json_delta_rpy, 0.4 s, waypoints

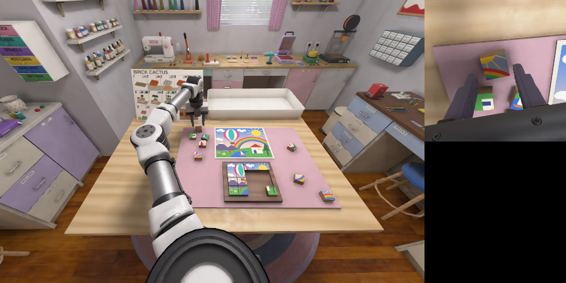R 908 30 63, 0 0 -100, 7 -100 0, 46. Base. Camera 251 -5 576, 70 -5 -71, -7 -100 0

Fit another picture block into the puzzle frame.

{"arm": {"position": {"x": 1.0, "y": -1.1, "z": -24.9}}, "base": {"forward": 0.0, "left": -0.2, "turn_left": 0.0}}
